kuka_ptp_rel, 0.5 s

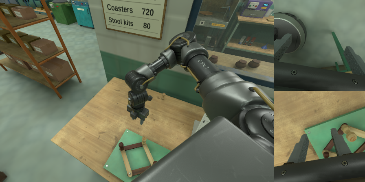R joints 90 33 -118 120 -65 -13 61, 414 -230 155, 0 0 -100, -92 -40 0, 47. L joints 94 74 -122 126 -66 -15 -125, 331 450 163, 0 0 -100, 99 13 0, 110. Torso joints 889. Base. Camera 119 -43 765, 59 -36 -72, -52 -85 0

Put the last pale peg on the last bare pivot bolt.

R: PTP_REL {A1 3.53, A2 12.94, A3 -4.58, A4 -10.96, A5 4.62, A6 6.70, A7 -51.95}
L: PTP_REL {A1 -0.76, A2 0.00, A3 0.71, A4 -0.16, A5 -0.07, A6 -0.12, A7 -0.11}
SET_torso({t1 1.1})
